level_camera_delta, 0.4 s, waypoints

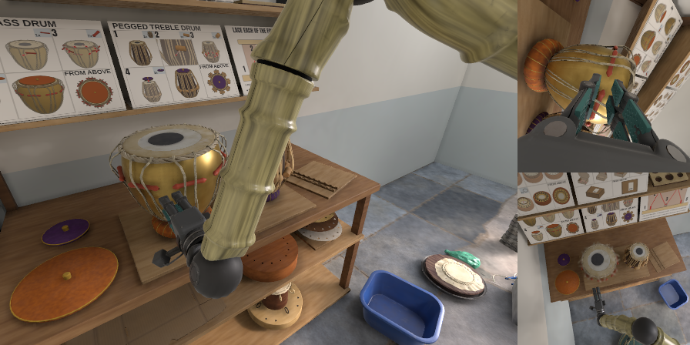R -194 348 503, -56 2 83, -9 -100 -4, 21. Base. Camera 581, 0 46 89, 100 -1 0

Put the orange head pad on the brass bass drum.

R445532474499458473518 B500500500
